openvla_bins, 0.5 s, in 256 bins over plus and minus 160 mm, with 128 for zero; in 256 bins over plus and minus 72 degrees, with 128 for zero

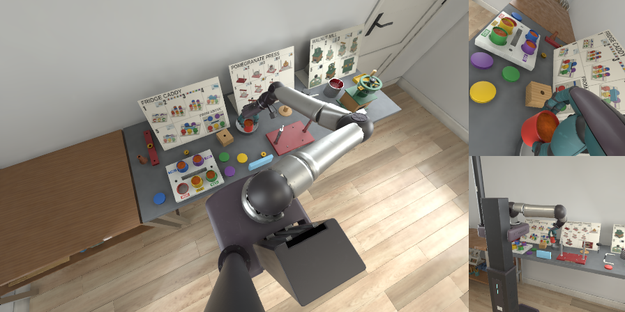R 75 -173 935, 1 43 90, -99 11 -4, 46, tips 14 15 124, 24 75 126, 6 76 126, -10 43 56, -22 41 51. Base. Camera 907, 0 -43 -90

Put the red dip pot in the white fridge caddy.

59 187 100 128 113 98 81 128 128 128 128 128 128 128 128 128 128 128 128 128 128 128 128 128 128
